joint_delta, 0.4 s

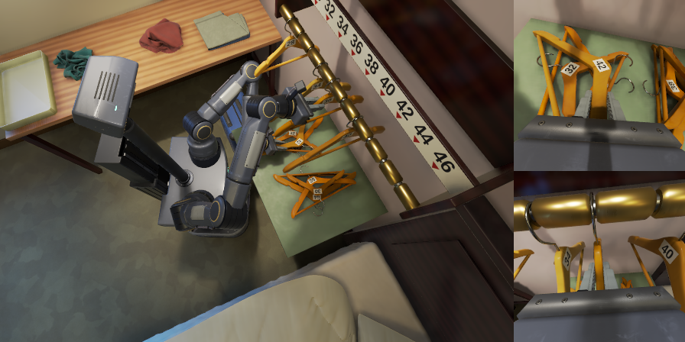R joints -17 41 66 64 93 -68 45, 545 127 1289, 80 38 -46, 43 -90 0, 14. L joints 40 64 40 135 21 -82 135, 464 212 775, 79 18 -59, 32 -94 15, 28. Torso joints 452. Base. Camera 391 -331 1966, -5 32 -95, 100 3 -4

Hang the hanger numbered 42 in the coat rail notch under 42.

R504499499507497507506486 L499501500499500500500472 B500500500
